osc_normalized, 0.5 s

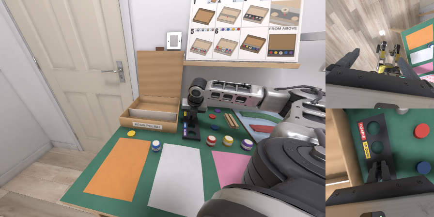R 368 -501 34, 23 -30 -92, -80 -61 0, 11. L 329 234 379, 0 0 -100, 0 -100 0, 110. Base. Head -42 30. Camera 107 -61 369, 64 -58 -50, -67 -74 0

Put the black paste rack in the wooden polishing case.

[-0.007, 0.049, 0.349, 0.000, 0.000, 0.000, 1.00, 0.000, 0.000, 0.000, 0.000, 0.000, 0.000, -1.00, 0.000, 0.000, 0.000, 0.000, 0.000]
